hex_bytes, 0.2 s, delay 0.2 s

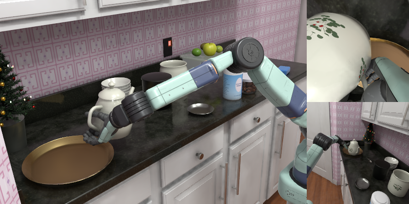R -237 449 940, -86 -5 51, -2 100 6, 50, tips 15 14 125, 21 79 125, 4 80 125, -13 80 121, -28 82 109. Camera 583, -2 38 93, 100 5 0

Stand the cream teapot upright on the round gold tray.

6368098F381D6F8804618800800800800800800800800800800800800800800800
